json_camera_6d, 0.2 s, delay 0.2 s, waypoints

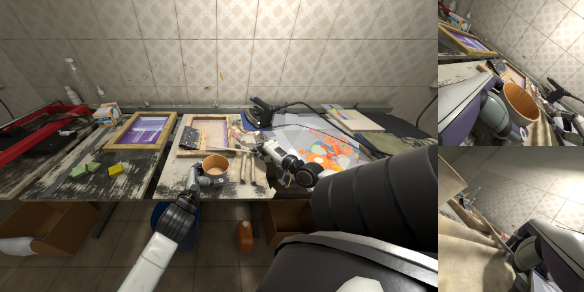R 161 29 640, -43 13 89, -40 -92 -5, 2, tips 16 40 121, 23 62 122, 6 54 122, -9 31 76, -18 31 68. L -17 87 529, 77 -18 61, 60 52 -61, 85, tips 15 1 122, 21 -101 120, 4 -97 122, -12 -94 119, -28 -94 102. Camera 469, 0 -76 -65
{"right": {"position": [0.161, 0.029, 0.640], "rotation": [-0.813, 0.377, -0.443, -0.396, -0.916, -0.053], "gripper": 0.002, "thumb": [0.016, 0.040, 0.121], "index": [0.023, 0.062, 0.122], "middle": [0.006, 0.054, 0.122], "ring": [-0.009, 0.031, 0.076], "little": [-0.018, 0.031, 0.068]}, "left": {"position": [-0.017, 0.087, 0.529], "rotation": [0.206, -0.837, -0.507, 0.598, 0.518, -0.612], "gripper": 0.085, "thumb": [0.015, 0.001, 0.122], "index": [0.021, -0.101, 0.120], "middle": [0.004, -0.097, 0.122], "ring": [-0.012, -0.094, 0.119], "little": [-0.028, -0.094, 0.102]}}

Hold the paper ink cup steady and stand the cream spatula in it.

{"right": {"position": [0.158, -0.009, 0.636], "rotation": [-0.812, 0.379, -0.443, -0.400, -0.915, -0.049], "gripper": 0.000, "thumb": [0.017, 0.055, 0.114], "index": [0.022, 0.052, 0.119], "middle": [0.005, 0.044, 0.117], "ring": [-0.008, 0.029, 0.070], "little": [-0.016, 0.030, 0.061]}, "left": {"position": [-0.017, 0.087, 0.529], "rotation": [0.206, -0.837, -0.506, 0.598, 0.517, -0.612], "gripper": 0.070, "thumb": [0.015, -0.007, 0.123], "index": [0.021, -0.100, 0.120], "middle": [0.004, -0.093, 0.123], "ring": [-0.012, -0.094, 0.119], "little": [-0.028, -0.094, 0.102]}}
